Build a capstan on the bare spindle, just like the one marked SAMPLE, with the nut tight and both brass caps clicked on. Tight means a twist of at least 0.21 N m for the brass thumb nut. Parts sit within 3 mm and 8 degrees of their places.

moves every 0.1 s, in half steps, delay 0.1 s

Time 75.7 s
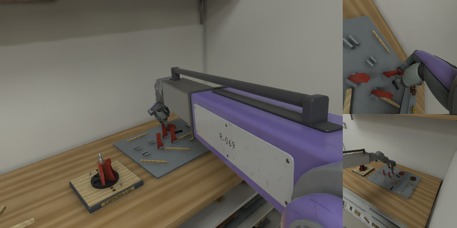C522 R491605488527594521439500579000t516541622i516560622m507537586r491531577l482532569e505554434

Rt504533480i506468485m500498496r500499496l502500496
R503486499t505533480m500498496r500499496l501499496
R503474499m500498496r500499496l501499496
R501466498m500498496r500499496l501499496
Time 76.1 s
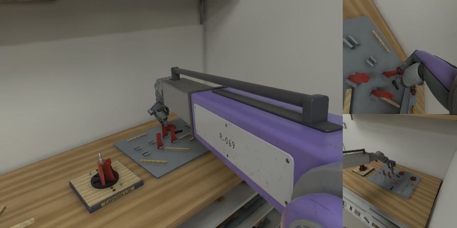C522 R491605488527594521439500579000t516542622i517559622m506537584r492530573l483531565e505553434

R501468498m500498496r500499496l501500497
R501476498m500498496r500499496l501500497
Rm500499496r500499496
Rm501499496r500500496l500501498
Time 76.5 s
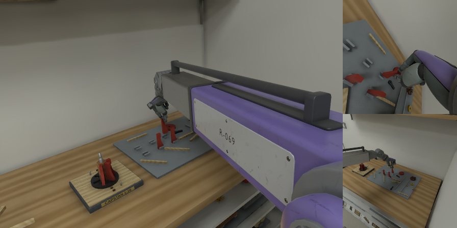C522 R492599488527594521439500579000t516542622i517559622m506535581r492529568l484530559e505548433

Rm501499496
Rm500499496r500500497
R493496492498494499500
R479490484497486501500m500499496r500500497
R453484467493472501500m500499496
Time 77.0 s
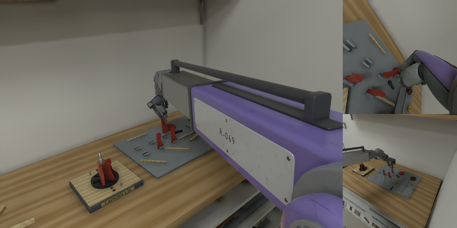C522 R491598488527594521438500579000t516542622i517559622m506535576r492528565l483531557e505548433

R425478448488454501500
R405476430486440502500m501499497
R399474418484434501500
R402474411483430499500m500499497
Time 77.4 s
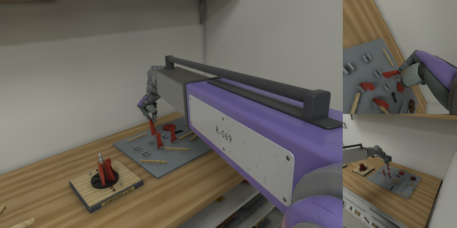C522 R478595479521595522419504558000t516542622i517559622m507534573r492529564l483531556e500544431

R405474405482428496500
R408474403482428496500
R412472400481426493500
R420474397484426491500
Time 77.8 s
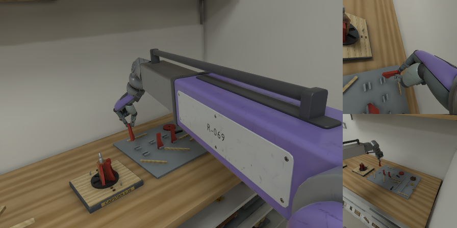C522 R458590461514597519402511513000t516542622i517559622m507533570r492529564l483531556e489537427

R425476395488424488500
R430476395491424487500
R438478401491424485500
R442480405492424483500
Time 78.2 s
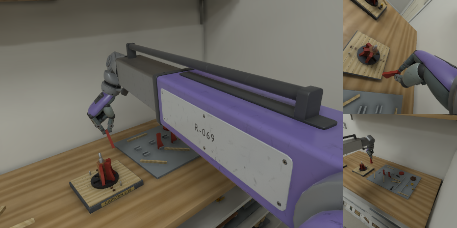C522 R443586441512597519409518463000t515542622i517559622m507533570r492529564l483531556e473532423

R446484411493424481500
R454508424496432480500
R463548441495442482500
R475572460495458487500
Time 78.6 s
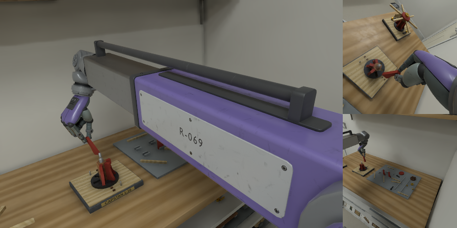C522 R432584423514597522441526423000t515542622i517559622m507533570r492529564l483531556e453529415

R487566476495474491500
R496542489498488495500
hold
hold
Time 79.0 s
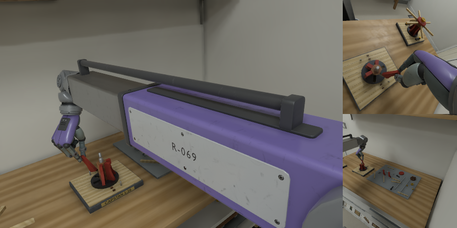C522 R428597418516596523461528412000t515542622i517559622m507533570r492529564l483531556e444540413

R503498499
hold
R503498499
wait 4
R504496500
hold
Rt506533481
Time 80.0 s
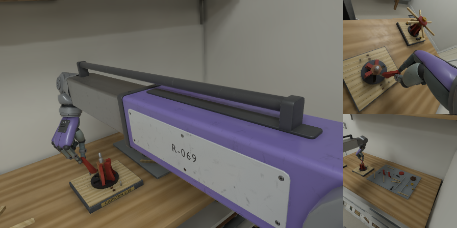C522 R428597418516596523461528412000t515542622i517559622m507533570r492529564l483531556e444541413

hold
hold
R511504496
R518512495500502500500
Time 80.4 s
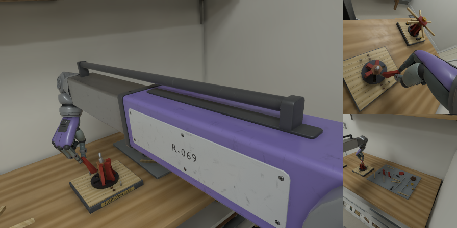C522 R428597418516596523461528412000t516542622i517559622m507533570r492529564l483531556e444541413

R516514494
R508510497
R503504497497500501500
R503500499495500502500
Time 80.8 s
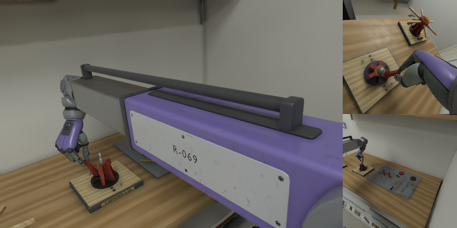C522 R431600417516596523460528412000t516542622i517559622m507533570r492529564l483531556e446543412

R511498505486498511500
R518496513479498521500
R525496518478498529500
R526498516480498533500
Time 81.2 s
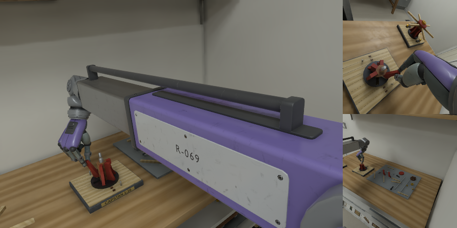C522 R432600418510598515460517410000t516542622i517559622m507533570r492529564l483531556e450545417

R530500507490498537500
R530502501498498539500
R531504495506498540500
R528508493512500536500
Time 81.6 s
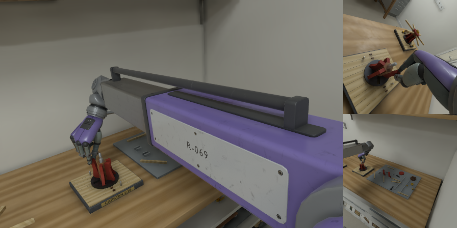C522 R436600419485599507459500409000t516542622i517559622m507533570r492529564l483531556e465548422

R519506493509502524500
hold
hold
hold
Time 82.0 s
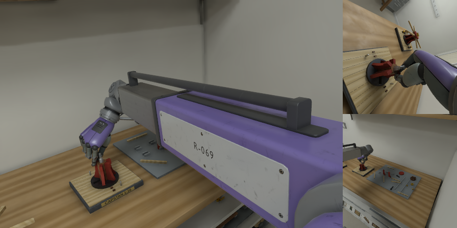C522 R439601419468594512459497409000t516542622i517559622m507533570r492529564l483531556e475551418

Rt505525487i504475490r500500499
R502498496t502509497i501491498
R500498496t500499500i500501500r499500500l500500499
R500498496r499500500l500500499
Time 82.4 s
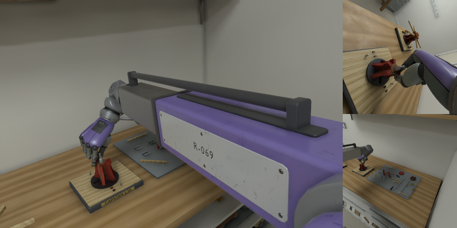C522 R439602419469594511459497409000t516541622i516560622m507533570r493529564l483531556e475551418

Rt500500499i500501500r500500499l500500501
Rt500500499r501500500l500500501
R501498498t500498499i499503500
Rt500493500i499506501m500501505r500500503l500500502
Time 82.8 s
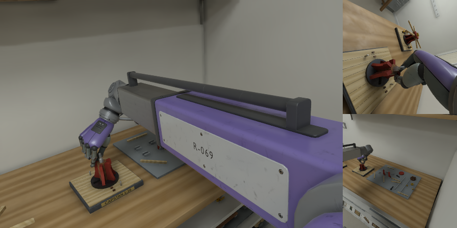C522 R438602418469594511459497409000t515539622i516562622m507533570r493528564l483531556e475551417

Rt500492500m500501507r499500503l500500508
Rt500494500i500502500m500502511r499501508l500501510
Rt500498500i500499500m500502507l500500505
R500492500i500498500m500503505l500500505
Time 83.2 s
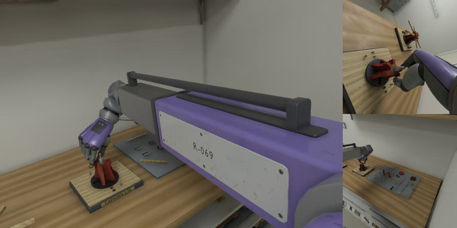C522 R438602418469594511459497409004t515531622i516566623m507534579r492529571l482531564e475551417

R495476502i500498500m500502506r499501503l500501506
R499464513500508500500t500498500i500501500r500501503
R516466536499528497500r500501503l500501502
R538478557496550494500t500498500r500501502l500501502
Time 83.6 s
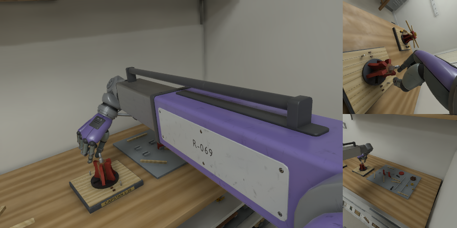C522 R438597420469594512456497410005t515531622i516565623m507536586r492530576l482532569e474548418

R556490570493566490500
R563498573493572490500
R569502576491574491500
R573504576490574493500
